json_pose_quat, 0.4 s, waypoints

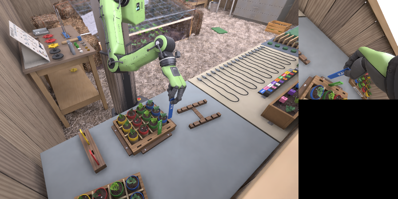R 556 -412 1047, -2 -29 -96, 89 -45 11, 1, tips 15 37 124, 24 52 126, 6 54 125, -10 42 56. Base. Camera 711 -844 1485, -38 61 -69, 86 52 -2
{"arm": {"position": [0.556, -0.412, 1.047], "rotation": [0.118, 0.847, 0.512, -0.084], "gripper": 0.001, "thumb": [0.015, 0.037, 0.124], "index": [0.024, 0.052, 0.126], "middle": [0.006, 0.054, 0.125], "ring": [-0.010, 0.042, 0.056]}, "base": [0.000, 0.000, 0.000]}

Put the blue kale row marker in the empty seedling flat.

{"arm": {"position": [0.556, -0.412, 1.005], "rotation": [0.119, 0.847, 0.510, -0.086], "gripper": 0.000, "thumb": [0.017, 0.049, 0.121], "index": [0.022, 0.045, 0.123], "middle": [0.006, 0.049, 0.123], "ring": [-0.010, 0.043, 0.056]}}
